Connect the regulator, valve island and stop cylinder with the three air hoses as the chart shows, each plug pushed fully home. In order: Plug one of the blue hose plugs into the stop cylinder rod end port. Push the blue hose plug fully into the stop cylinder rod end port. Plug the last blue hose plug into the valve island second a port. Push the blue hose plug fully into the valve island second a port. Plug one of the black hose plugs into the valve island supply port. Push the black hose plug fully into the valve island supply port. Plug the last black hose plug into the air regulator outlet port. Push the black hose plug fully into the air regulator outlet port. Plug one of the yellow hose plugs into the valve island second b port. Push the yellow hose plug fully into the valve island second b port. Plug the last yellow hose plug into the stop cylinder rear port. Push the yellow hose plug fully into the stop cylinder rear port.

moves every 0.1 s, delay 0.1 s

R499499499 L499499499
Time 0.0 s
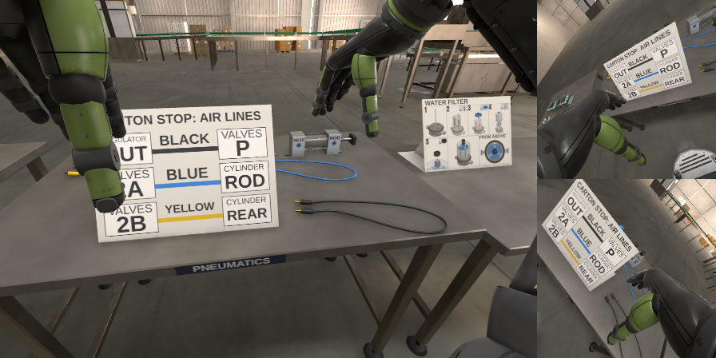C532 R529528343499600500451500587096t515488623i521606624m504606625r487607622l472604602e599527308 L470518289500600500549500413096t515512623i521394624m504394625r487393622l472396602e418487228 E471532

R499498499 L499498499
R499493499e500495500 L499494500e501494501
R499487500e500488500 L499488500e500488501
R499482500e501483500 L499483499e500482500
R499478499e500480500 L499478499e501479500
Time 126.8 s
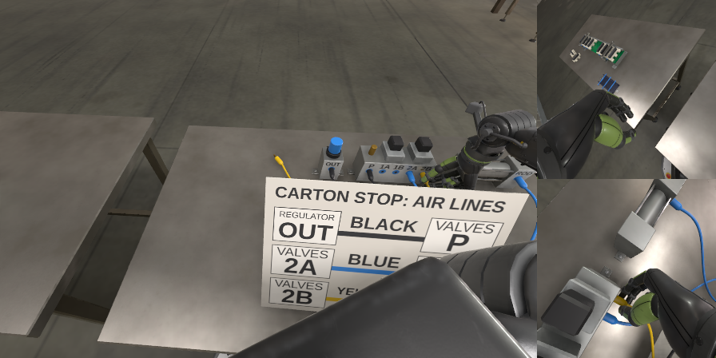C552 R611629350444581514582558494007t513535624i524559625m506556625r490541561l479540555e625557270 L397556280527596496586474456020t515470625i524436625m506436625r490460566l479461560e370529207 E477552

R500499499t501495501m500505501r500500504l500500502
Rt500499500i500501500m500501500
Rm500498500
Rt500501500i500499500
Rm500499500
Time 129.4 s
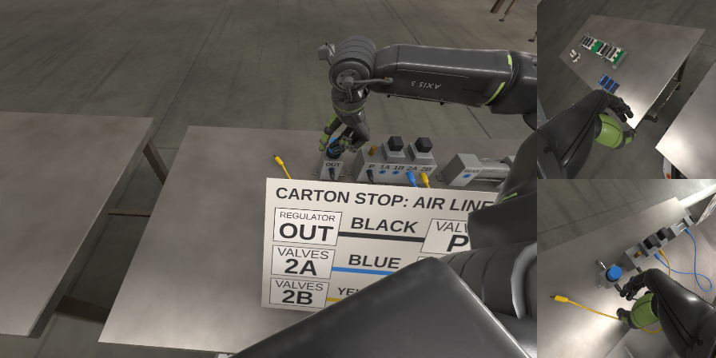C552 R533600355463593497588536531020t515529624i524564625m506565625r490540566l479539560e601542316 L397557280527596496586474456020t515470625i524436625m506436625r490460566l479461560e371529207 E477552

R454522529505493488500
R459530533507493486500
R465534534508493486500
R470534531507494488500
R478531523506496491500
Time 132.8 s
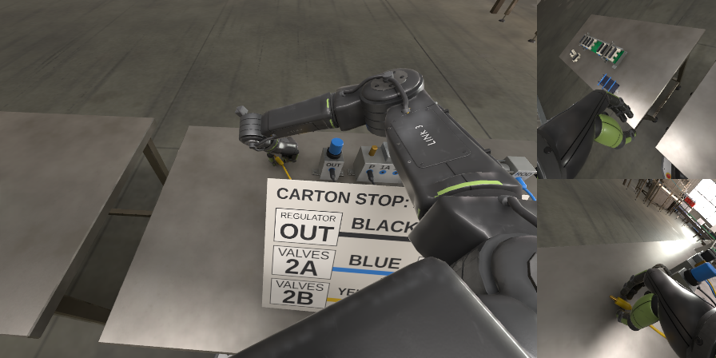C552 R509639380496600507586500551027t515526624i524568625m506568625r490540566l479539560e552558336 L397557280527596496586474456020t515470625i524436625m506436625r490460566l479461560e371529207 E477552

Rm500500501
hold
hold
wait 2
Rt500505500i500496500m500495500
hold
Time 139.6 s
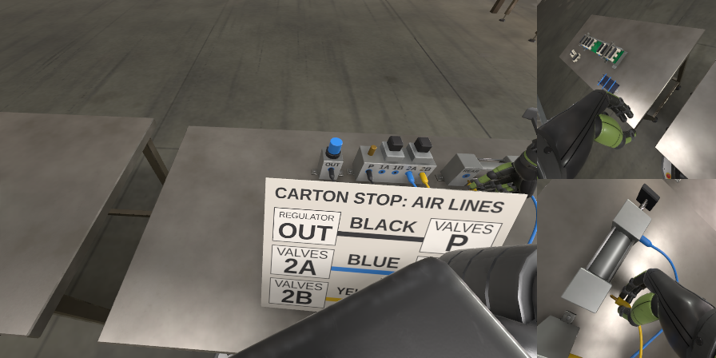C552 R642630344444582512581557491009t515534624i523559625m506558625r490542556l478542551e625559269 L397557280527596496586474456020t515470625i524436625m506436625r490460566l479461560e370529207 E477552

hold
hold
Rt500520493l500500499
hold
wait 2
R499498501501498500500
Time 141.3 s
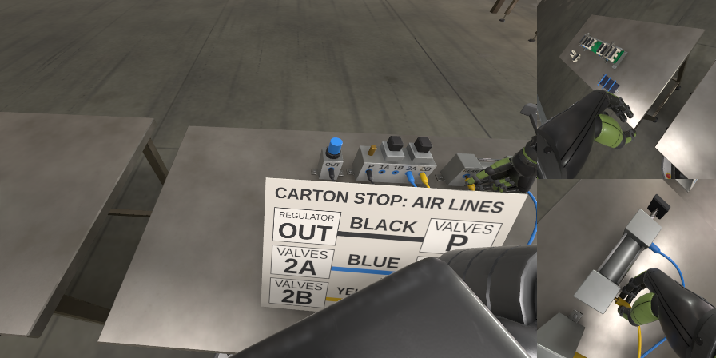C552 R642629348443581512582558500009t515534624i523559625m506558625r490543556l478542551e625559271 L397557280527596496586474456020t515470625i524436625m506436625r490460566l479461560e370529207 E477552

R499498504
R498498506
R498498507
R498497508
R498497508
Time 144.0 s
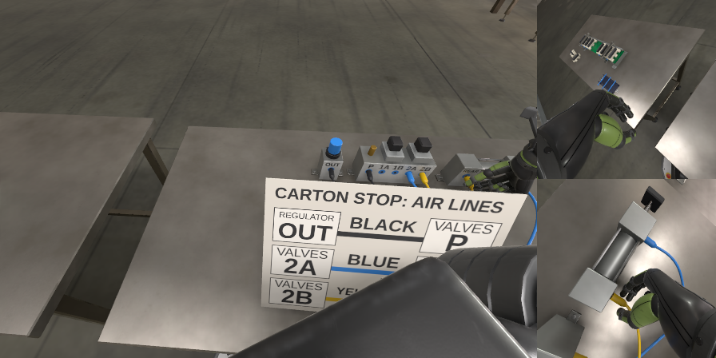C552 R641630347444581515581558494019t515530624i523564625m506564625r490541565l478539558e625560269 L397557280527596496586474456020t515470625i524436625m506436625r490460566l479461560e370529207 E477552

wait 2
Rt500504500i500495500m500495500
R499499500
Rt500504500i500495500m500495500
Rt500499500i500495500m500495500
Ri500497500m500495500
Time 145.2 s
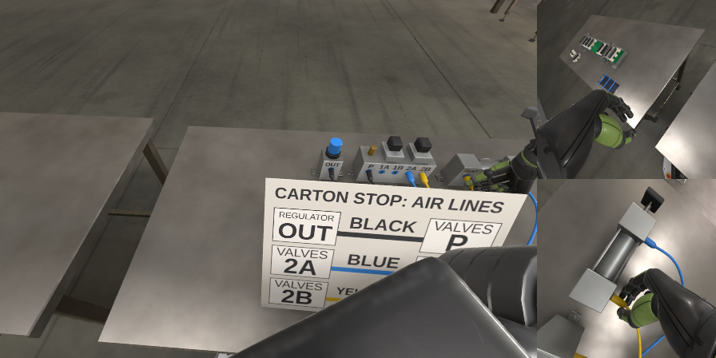C552 R641630347444581515581558494009t515531624i524558625m506553625r490540566l479539560e625560268 L397557280527596496586474456020t515470625i524436625m506436625r490460566l479461560e370529207 E477552

R499498505t504527490i497486495m500490494r500500497l501500497
Rt505531486i496483493m500488493r500500497
Rt506536483i496480492m499485491r500500497l501501498
Rt507540479i496478490m497482489r500500497l500500498
R498498505t509545473i494475487m497479487r500500497l500500498
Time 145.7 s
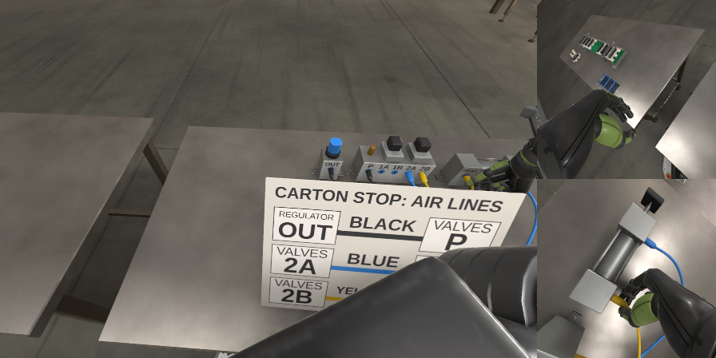C552 R641630348444581515581558494005t513534624i524556625m507552624r490540562l479540556e625560270 L397557280527596496586474456020t515470625i524436625m506436625r490460566l479461560e370529208 E477552

R498498506t508546472i492474487m497478486l500500498
R499498506r500501497l500501498
R499498509l500501498
R498498511
R497497513
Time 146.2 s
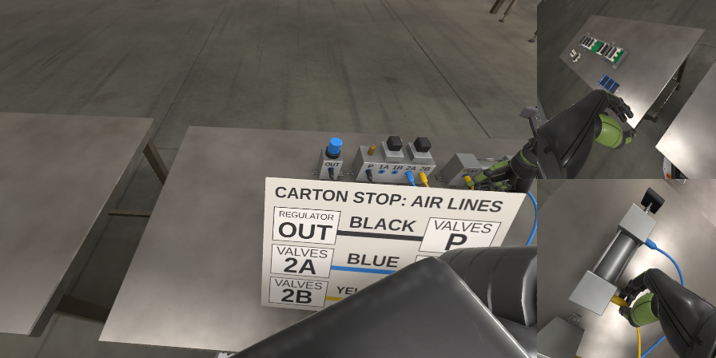C552 R642630348444581514581558494004t512535624i524556626m506552624r490541558l479541553e625560271 L397557280527596496586474456020t515470625i524436625m506436625r490460566l479461560e370529208 E477552

R497496514i494474487m498477486r499501499l500501499
R497496514
hold
Rt510547472i494473486r500502499
hold
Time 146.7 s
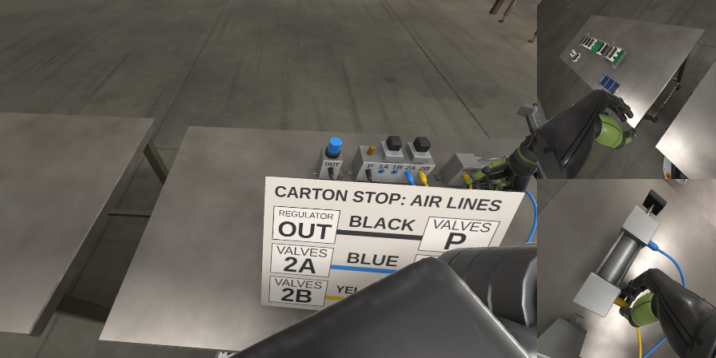C552 R642630350444581514581558493004t511534624i524555626m506551625r490541556l478542551e625559274 L397557281527596496586474456020t515470625i524436625m506436625r490460566l479461560e370529208 E477552

R497497508t510546474i494474487
R498498503t508537482i496481491m499485490r500499502l501499501
R498498498t505514496i499496497m500501498r500498506l501497503
R497498498t503497500i500508499m501512500r500499506l501498507
Rt503494500i500508499m501513500r500499504
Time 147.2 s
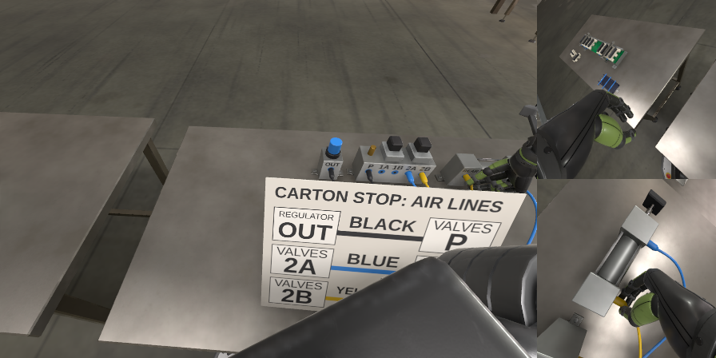C552 R642630349444581515581558494005t512534624i524557626m506552625r490542558l479540552e625560271 L397557280527596496586474456020t515470625i524436625m506436625r490460566l479461560e370529208 E477552

Rt503493501i500507500m500512501r500500502l500500504
R499499500i500504500m500505501r500500502
Rt500499500i500501500m500500501r500500502l500500502
Ri500499500r500500502
Rr500500502
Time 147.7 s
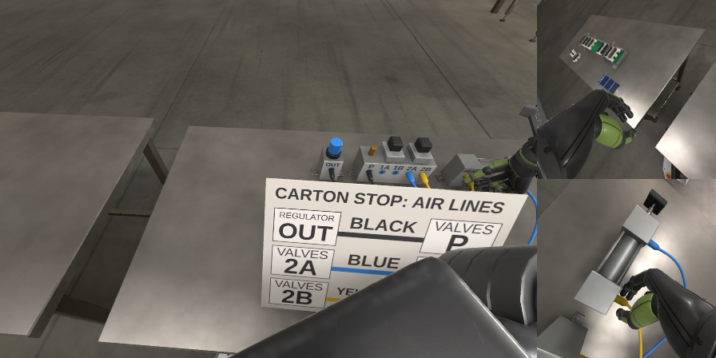C552 R641630348444581515581558495022t516528624i524566625m506566625r490541564l479539559e625560270 L397557280527596496586474456020t515470625i524436625m506436625r490460566l479461560e370529207 E477552

hold
R499498499t500493500i500506500m500507499r500499501
R500497498t500484501i500516500m500516500r500499501
R502494497
R504490495t500490500
R505485493e501502493
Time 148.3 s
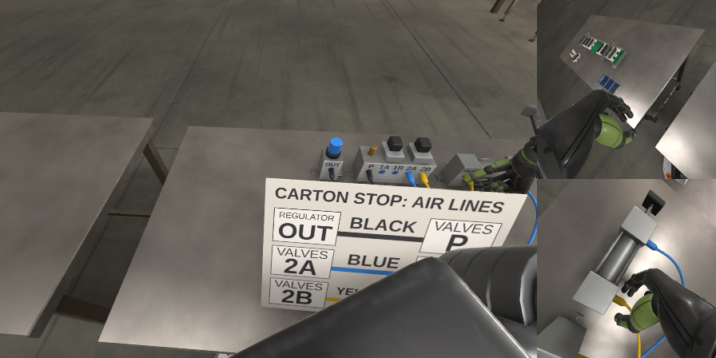C552 R642629348444581515581558495046t515517625i524578625m507578626r490540566l479539560e625560270 L397557280527596496586474456020t515470625i524436625m506436625r490460566l479461560e370529207 E477552

R504477490e501504488
R502469487e501503484
R500462482
R496457477
R493453471
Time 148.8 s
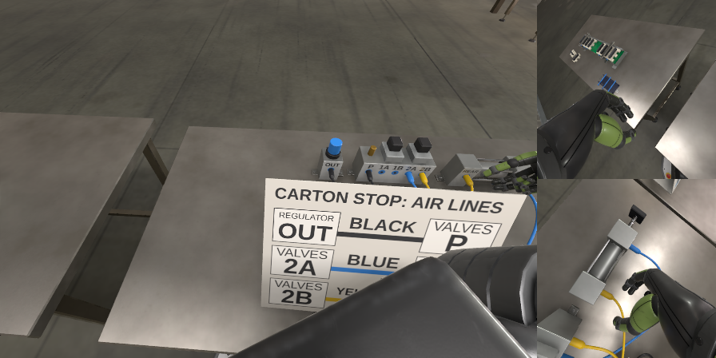C552 R644616342444581516582558494052t515513624i524580625m507580626r490540566l479539560e626561262 L397557280527596496586474456020t515470625i524436625m506436625r490460566l479461560e370529207 E477552

R492451468e500499475
R492456470e499496476
R493464474e500483479
R494473482e500477483
R496482489e500481490
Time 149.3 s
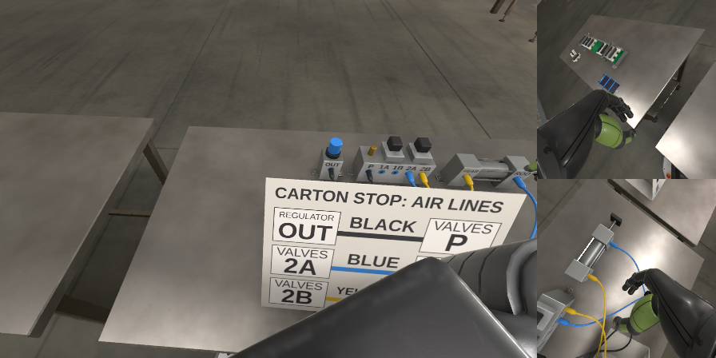C552 R641592326444581516582557494052t515513624i524580625m507580626r490540566l479539560e626556248 L397557280527596496586474456020t515470625i524436625m506436625r490460566l479461560e370529207 E477552

R497491495
hold
hold
hold
hold
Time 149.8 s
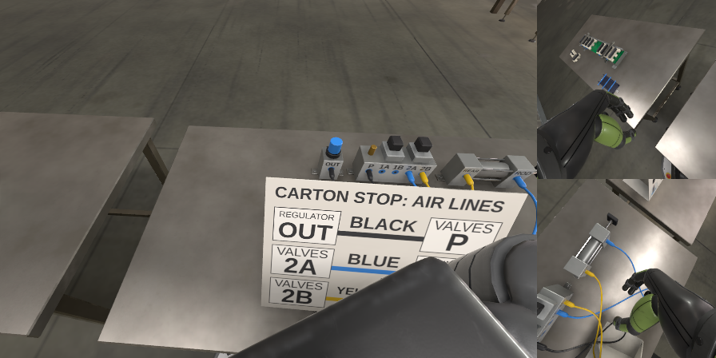C552 R640587323444581515581558495052t515513624i524580625m507580626r490540566l479539560e626551245 L397557280527596496586474456020t515470625i524436625m506436625r490460566l479461560e370529207 E477552

hold
R499499501
hold
hold
hold
hold
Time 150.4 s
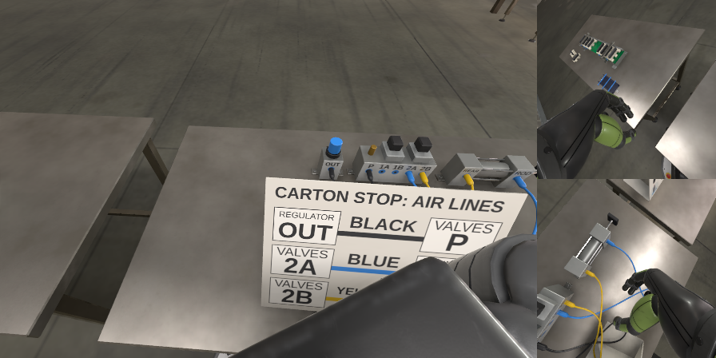C552 R640587324443581515581558495052t515513624i524580625m507580626r490540566l479539560e626551246 L397557280527596496586474456020t515470625i524436625m506436625r490460566l479461560e370529207 E477552

hold
hold
hold
hold
hold
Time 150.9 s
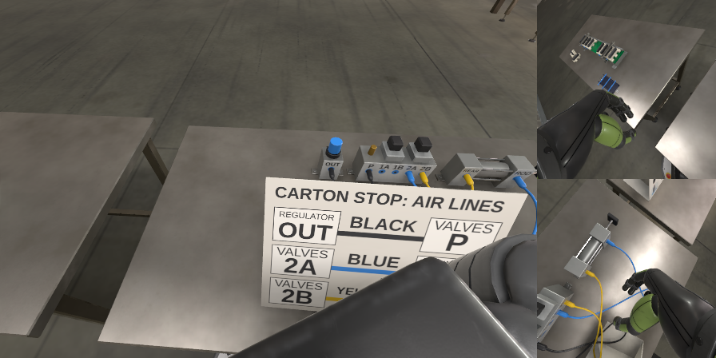C552 R640587324443581515581558495052t515513624i524580625m507580626r490540566l479539560e626551246 L397557280527596496586474456020t515470625i524436625m506436625r490460566l479461560e370529207 E477552

done
